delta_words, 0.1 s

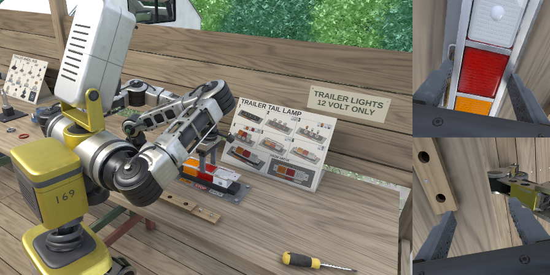R -212 593 844, 0 100 0, -52 0 -86, 66. L 26 615 997, 0 100 0, -52 0 -85, 69. Base. Camera 1514, 1 44 90, 100 -3 0

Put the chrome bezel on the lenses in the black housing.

L down 5 close 10 B500500500
